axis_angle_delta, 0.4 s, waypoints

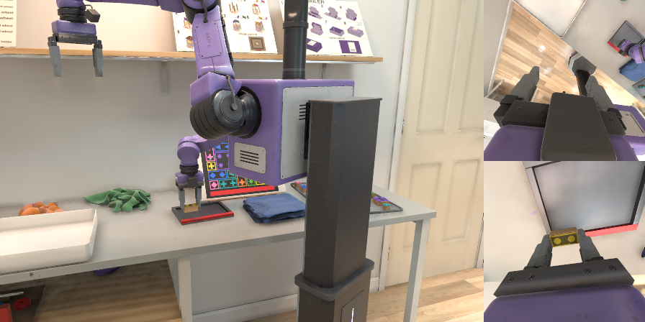R 479 43 66, 0 0 -100, -33 -94 0, 50. L 443 409 539, 0 0 -100, 0 -100 0, 94. Base. Camera -539 753 526, 70 -67 -23, -69 -72 0

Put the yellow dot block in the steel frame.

right position: 0.0 0.2 -0.6; rotation: 0.76 0.18 -0.63 0.2; gripper: 4.5
left position: 0.0 0.0 0.0
base: 0.0 0.0 0.0
